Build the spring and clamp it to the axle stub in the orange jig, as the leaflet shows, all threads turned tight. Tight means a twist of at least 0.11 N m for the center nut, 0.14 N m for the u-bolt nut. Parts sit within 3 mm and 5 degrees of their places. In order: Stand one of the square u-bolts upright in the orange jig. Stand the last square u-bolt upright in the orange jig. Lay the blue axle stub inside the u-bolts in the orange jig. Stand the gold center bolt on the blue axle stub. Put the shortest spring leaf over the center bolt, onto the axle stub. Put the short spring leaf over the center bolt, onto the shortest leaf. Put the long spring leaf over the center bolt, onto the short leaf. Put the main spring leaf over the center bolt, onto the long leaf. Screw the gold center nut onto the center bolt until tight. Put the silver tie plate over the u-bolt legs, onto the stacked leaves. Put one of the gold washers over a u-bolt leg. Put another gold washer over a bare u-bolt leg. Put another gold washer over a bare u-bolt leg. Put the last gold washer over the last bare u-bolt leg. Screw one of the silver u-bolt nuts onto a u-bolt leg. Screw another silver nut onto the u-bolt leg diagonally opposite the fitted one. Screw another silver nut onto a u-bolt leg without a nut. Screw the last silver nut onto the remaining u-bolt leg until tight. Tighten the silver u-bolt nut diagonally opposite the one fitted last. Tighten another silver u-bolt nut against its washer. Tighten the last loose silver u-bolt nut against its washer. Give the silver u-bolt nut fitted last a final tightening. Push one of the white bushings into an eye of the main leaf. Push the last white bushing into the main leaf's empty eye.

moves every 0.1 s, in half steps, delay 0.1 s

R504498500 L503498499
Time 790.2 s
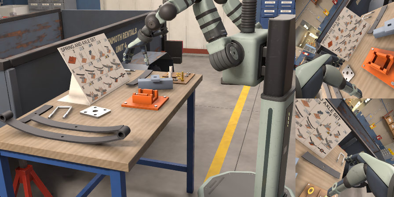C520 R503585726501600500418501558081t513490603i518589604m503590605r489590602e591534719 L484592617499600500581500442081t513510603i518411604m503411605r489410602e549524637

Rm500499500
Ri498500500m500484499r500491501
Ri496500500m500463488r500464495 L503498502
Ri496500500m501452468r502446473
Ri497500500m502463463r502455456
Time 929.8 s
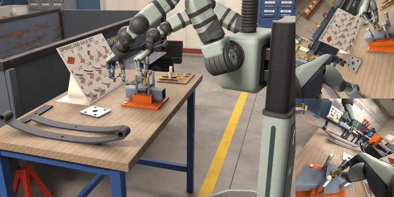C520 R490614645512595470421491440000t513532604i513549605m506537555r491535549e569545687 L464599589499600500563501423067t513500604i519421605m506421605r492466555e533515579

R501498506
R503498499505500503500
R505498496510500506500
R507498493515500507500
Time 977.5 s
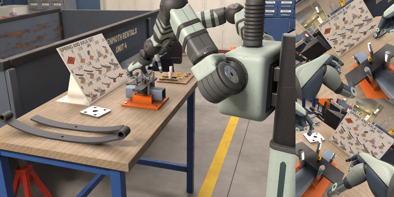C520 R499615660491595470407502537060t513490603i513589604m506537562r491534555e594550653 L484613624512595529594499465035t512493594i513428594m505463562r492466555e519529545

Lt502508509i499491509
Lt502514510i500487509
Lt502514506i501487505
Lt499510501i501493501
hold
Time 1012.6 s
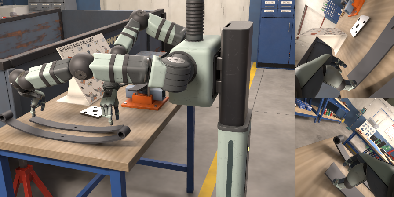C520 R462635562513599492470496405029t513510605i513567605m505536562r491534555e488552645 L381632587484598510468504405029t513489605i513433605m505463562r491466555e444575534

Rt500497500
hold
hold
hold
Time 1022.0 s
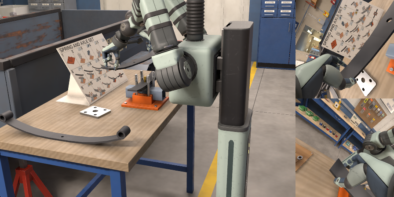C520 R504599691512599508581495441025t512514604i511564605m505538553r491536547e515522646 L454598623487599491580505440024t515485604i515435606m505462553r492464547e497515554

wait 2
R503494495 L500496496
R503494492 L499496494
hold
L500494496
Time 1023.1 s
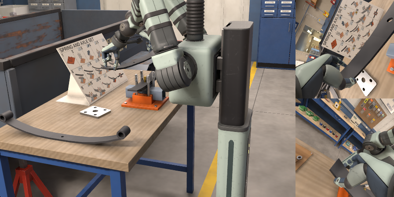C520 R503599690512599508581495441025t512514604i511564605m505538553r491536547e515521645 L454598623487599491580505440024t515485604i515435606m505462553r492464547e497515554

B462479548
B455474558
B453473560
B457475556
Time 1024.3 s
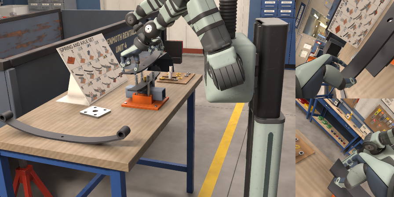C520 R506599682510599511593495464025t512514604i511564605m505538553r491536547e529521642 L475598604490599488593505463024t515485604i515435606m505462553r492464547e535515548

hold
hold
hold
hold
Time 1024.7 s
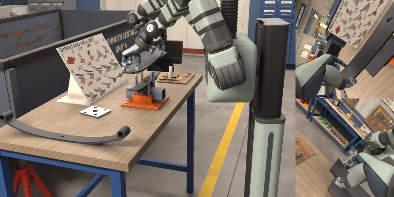C520 R507599682510599511593495464025t512514604i511564605m505538553r491536547e529521642 L477598604490599488593505463024t515485604i515435606m505462553r492464547e536515548

R502508497 L502506497
R500522496497500501500 L500518496497500501500e477512506
R499526494 L499522494e471514505
R499518497 L499516497e475512503
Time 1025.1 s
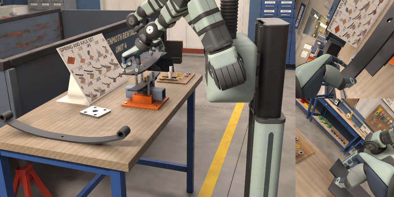C520 R507600682510599511593495464025t512514604i511564605m505538553r491536547e528522642 L476599604490599488593505463024t515485604i515435606m505462553r492464547e534516549

R502508497 L502506497
R505500496e488510507 L505500496
Re490510508
hold
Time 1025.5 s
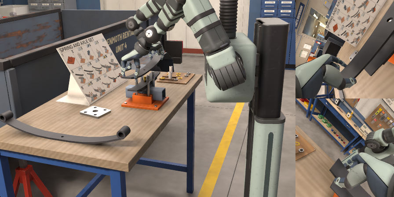C520 R506605681510599510593494464025t512514604i511564605m505538553r491536547e526524643 L476603603490599487593504463024t515485604i515435606m505462553r492464547e531517549

hold
hold
R502494497 Lt501472492
hold
hold
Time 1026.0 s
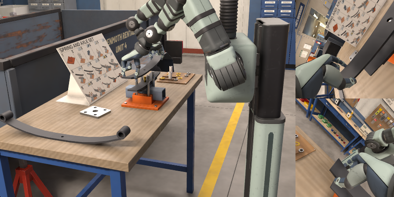C520 R506605681510599510593494464025t512514604i511564605m505538553r491536547e526524643 L476603603490599487593504463024t515485604i515435606m505462553r492464547e531518549

hold
R504504498 L503504499
R504514498501500498500 L503514499501500498500
R504520498 L504522498
R504522498 L502522497500500500500
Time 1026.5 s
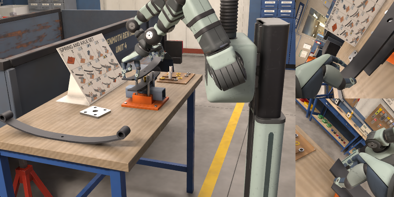C520 R507606682510599510593494464025t512514604i511564605m505538553r491536547e524525643 L476604604491599487593504463024t515486605i515435605m505462553r492464547e530518550

R504518498 L502518497
R502512497 L502512497
R502504497 L502506497
hold
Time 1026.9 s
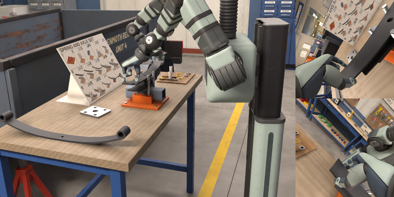C520 R507612682511599510593494464025t512514604i511564605m505538553r491536547e522528643 L476610604491599487593504463024t515486605i515435605m505462553r492464547e528520552

hold
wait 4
R504502498e486514503 L504504498
R504510498e480518501 L504512498
R504516498e483518501 L504518498
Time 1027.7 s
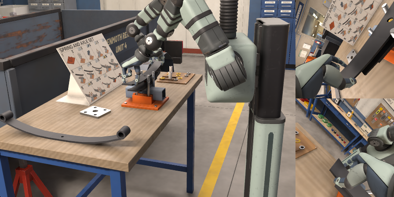C520 R507612682510599510593494464025t512514604i511564605m505538553r491536547e521529643 L476610604491599487593504463024t515486605i515435605m505462553r492464547e527520552

R502518497 L504518498
R504514498 L504516498
R504512498 L505512496
L502514497
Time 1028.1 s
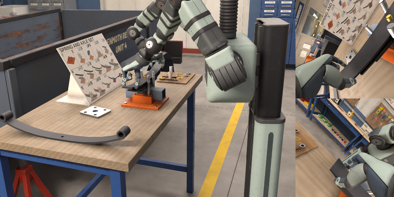C520 R507615681510599510593494464025t512514604i511564605m505538553r491536547e518532642 L476614604490599487593505463024t515486604i515435605m505462553r492464547e526522554

R501510498
Re492510502
hold
hold
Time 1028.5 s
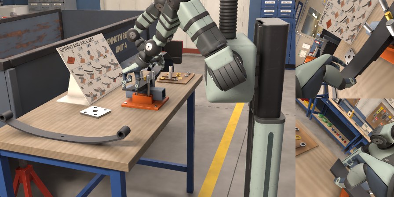C520 R507618682511599510593494464025t512513604i511564605m505538553r491536547e516533642 L475616604491599487593504463024t515486604i515435605m505462553r492464547e525523554

hold
hold
R501498498t501522495i504478495 L502500497t501478495i501522495
Rt500508499i501492499 Lt501492499i500508499
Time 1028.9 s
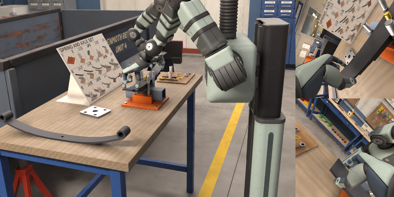C520 R507618682510599510593494464025t512513604i511564605m505538553r491536547e516534642 L476616604491599487593504463024t515486604i515435605m505462553r492464547e525522554

Rt500499500i500501500 Lt500501500i500499500
hold
Ri500501500 Lt500501500
Rt500500499i500501500 Li501500500
Rt500498500i500503500 Lt500503500i500498500
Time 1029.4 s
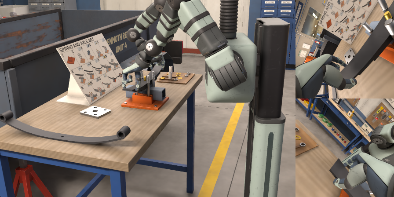C520 R507618682510599510593494464028t512511604i511567605m505538553r491536547e516534642 L476616603491599487593504463028t515488605i515433606m505462553r492464547e525522554

Rt500493500i500507500m500499503r500499502 Lt499508500i500493500m500501503r500501502
Rt501491500i501509500m500499506r500498505 L503498499t498510500i498489500m500500505r500502505
Rt501494500i501506500m500499506r500498507 Lt498507500i498493500m500500506r500502507
Ri501502500m500500505 Lt498503500i498498500m500500505
Rm500500504r500500504 Lt499500500i499502500m500500504r500500504
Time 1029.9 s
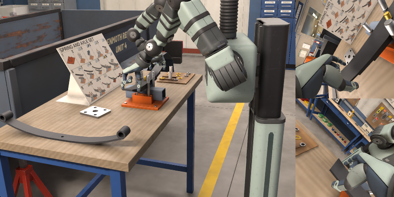C520 R507618682510599510593494464039t512504604i512575605m505536558r491534551e516534642 L476616604491599487593504463041t514496605i514423606m505463557r492466551e525523555

Rt500501500 Lm500501504
Rm500500502
Rr500500501 Lr500500501
hold
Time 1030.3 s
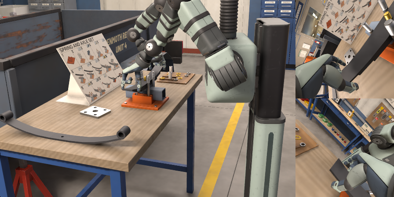C520 R507618682510599510593494464039t512504604i512575605m505536562r491534555e516534642 L476616604491599487593504463040t513497605i513425606m505464562r492466555e525523555

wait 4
R504496498 L502496497
R504484498 L502486497
R502470497 L501472498
R501456498 L501454498
R503448499 L504446498
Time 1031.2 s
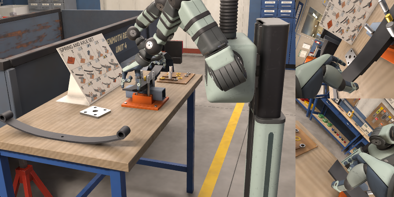C520 R507616681510599510593494464039t512504604i512575605m505536562r491534555e517532642 L476614604491599487593504463040t513497605i513425606m505464562r492466555e526521553

R504454498 L504454498
R504468498 L501468498
R501484498 L501484498
hold
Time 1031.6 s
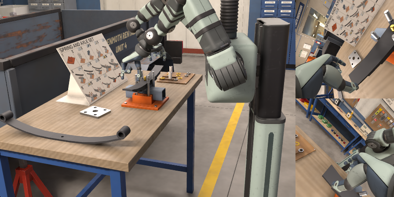C520 R507606681510599510593494464039t512504604i512575605m505536562r491534555e523527644 L476605603490599487593504463040t513497605i513425606m505464562r492466555e530518550

R501498498
hold
R503498499 L504498498500502500500
R498494506499510502500 L509498501500510500500
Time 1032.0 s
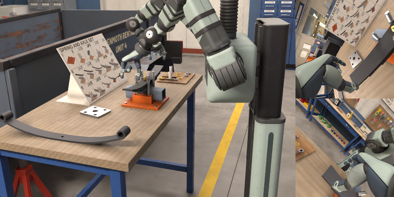C520 R507605682510599510593494464039t512504604i512575605m505536562r491534555e523527645 L476604604491599487593504463040t513497605i513425606m505464562r492466555e530518549

R492488516497522501500 L516500508500522500500
R486482529496536502500 L527500517499540502500
R481476540494548506500 L537500524499554502500
R478472545493558507500 L545500526499562502500
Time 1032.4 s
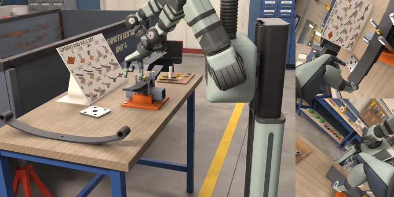C520 R504602686511599506584494447039t512504604i512575605m505536562r491534555e529526658 L480604606487598488582504443040t513497605i513425606m505464562r492466555e530517546

R477470547493562507500 L546502528499568502500
R477468547493564507500 L546502528499570502500
R476468549495564508500 L546502528499570502500
R476470549496564509500 L546502528501572503500
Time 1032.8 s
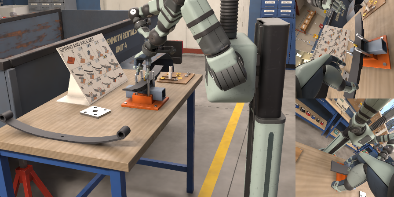C520 R498596696506600496552494415039t512504604i512575605m505536562r491534555e542532682 L489604613482598494545503411040t513497605i513425606m505464562r492466555e527517538

R476470549498564511500 L546502528501572503500
R477468547498564511500 L546502528501570503500
R477468547500564512500 L546500528501570503500e462526497
R477468547501564510500 L546500528501572503500
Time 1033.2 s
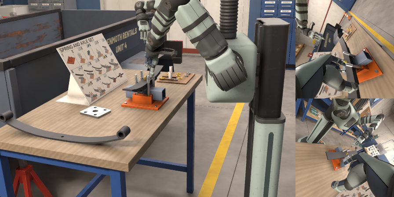C520 R492590707497600493508494401039t512504604i512575605m505536562r491534555e549539691 L499605620479598504495503400040t513497605i513425606m505464562r492466555e520521534

R476468544502562511500 L544502528501572503500
R475468543503562509500 L544502528502570501500
R476468544505562510500 L545502529503570502500
R475468546506564509500 L544502528503568502500
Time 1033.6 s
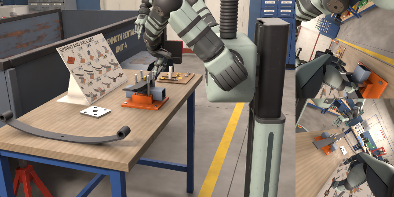C520 R486583718488599499462494407039t512504604i512575605m505536562r491534555e555540694 L508606627483597515445503416040t513497605i513425606m505464562r492466555e514526537

R476468544506564509500 L542502527502566501500
R475466543507562507500 L535500523502556501500
R475468546507560507500 L529500518502546501500
R484470559508556505500 L521500511502532501500
